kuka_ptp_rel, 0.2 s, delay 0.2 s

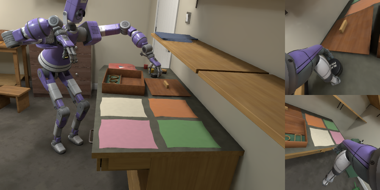R joints 126 71 -66 115 77 -86 42, 515 -293 223, 0 0 -100, 100 0 0, 96, tips 15 -12 123, 21 106 124, 4 106 125, -13 107 122. L joints -27 125 28 75 106 -24 19, 628 443 25, 0 0 -100, -100 -9 0, 72, tips 15 -4 124, 23 -90 125, 6 -90 125, -10 -40 66. Torso joints 316. Base. Camera 1690 -1075 585, -56 73 -38, 77 64 9

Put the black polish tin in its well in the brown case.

L: GRIP(41.7)
L: SET_thumb({thumb_x 0.5, thumb_y -14.8, thumb_z -1.4})
L: SET_index({index_x 0.0, index_y 8.7, index_z -0.4})
L: SET_middle({middle_x 0.0, middle_y 7.3, middle_z -1.5})
L: SET_ring({ring_x 0.0, ring_y 0.0, ring_z -2.3})
